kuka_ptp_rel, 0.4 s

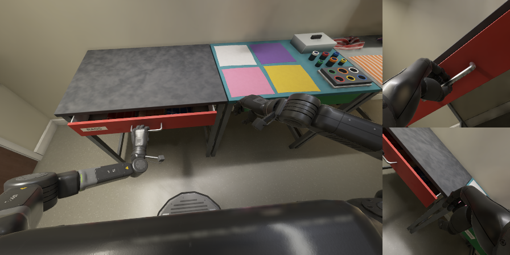R joints 35 73 -47 133 43 -52 41, 401 -235 953, 16 6 -99, 91 38 17, 30, tips 15 24 124, 21 69 125, 4 69 125, -12 69 122, -27 71 110. L joints 36 38 -94 84 -61 -68 128, 499 194 753, 77 2 -64, -64 0 -77, 0, tips 16 -41 123, 23 -51 124, 4 -48 124, -12 -53 121, -28 -56 109. Torso joints 333. Base. Head -5 56. Camera 69 -7 1412, 55 -5 -84, -9 -100 0

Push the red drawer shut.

R: GRIP(29.7)
L: PTP_REL {A1 1.47, A2 -1.74, A3 1.16, A4 -4.12, A5 0.50, A6 3.13, A7 1.10}
L: GRIP(0.4)
L: SET_little({little_x 1.3, little_y 0.3, little_z -0.2})
